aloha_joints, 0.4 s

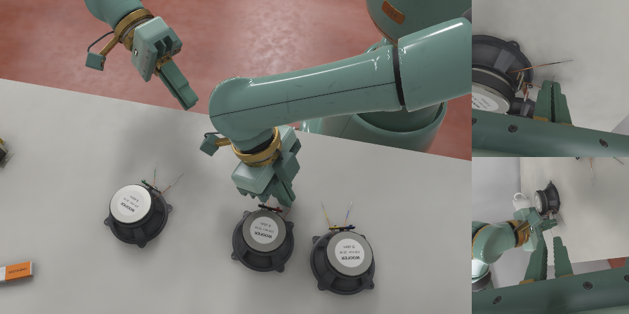R joints 75 2 -39 27 -109 100 -34, 628 10 118, -12 90 -41, 14 -40 -91, 11. L joints 100 11 -123 57 -112 105 -55, 565 206 24, -19 37 -91, -90 -43 1, 2. Torso joints 300. Camera 760 391 631, -24 -42 -87, -85 53 -3
[1.747, 0.196, -2.147, 0.993, -1.953, 1.835, -0.955, 0.02, 1.316, 0.035, -0.679, 0.474, -1.903, 1.737, -0.591, 0.10, 0.300]

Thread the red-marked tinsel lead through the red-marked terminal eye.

[1.731, 0.259, -2.075, 0.970, -1.903, 1.839, -0.765, 0.05, 1.316, 0.035, -0.679, 0.475, -1.903, 1.737, -0.591, 0.10, 0.300]
